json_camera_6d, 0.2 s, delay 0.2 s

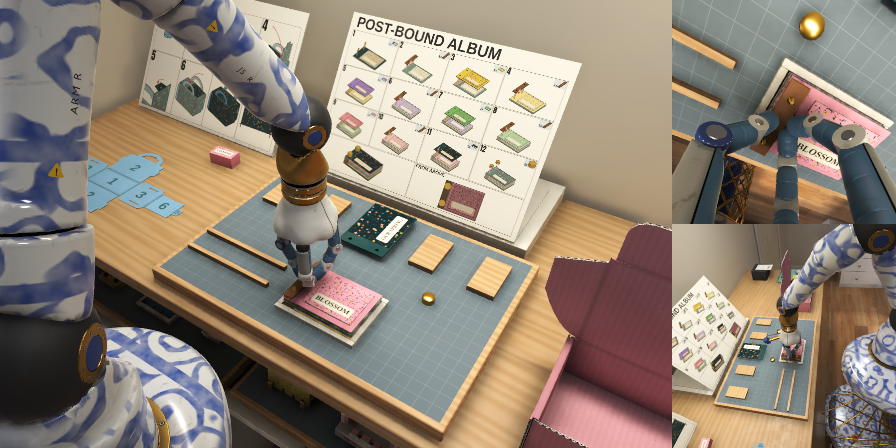R -40 74 846, 1 77 64, 82 36 -44, 6, tips 0 -14 148, 8 7 145, -5 7 146. Base. Camera 658, 0 -78 -63
{"arm": {"position": [-0.040, 0.074, 0.846], "rotation": [0.568, -0.529, 0.631, 0.823, 0.358, -0.441], "gripper": 0.006, "thumb": [0.000, -0.014, 0.148], "index": [0.008, 0.007, 0.145], "middle": [-0.005, 0.007, 0.146]}, "base": [0.000, 0.000, 0.000]}

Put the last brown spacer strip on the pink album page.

{"arm": {"position": [-0.040, 0.079, 0.850], "rotation": [0.568, -0.529, 0.631, 0.823, 0.358, -0.441], "gripper": 0.000, "thumb": [0.000, -0.006, 0.144], "index": [0.004, 0.003, 0.143], "middle": [-0.001, 0.000, 0.142]}, "base": [0.000, 0.000, 0.000]}
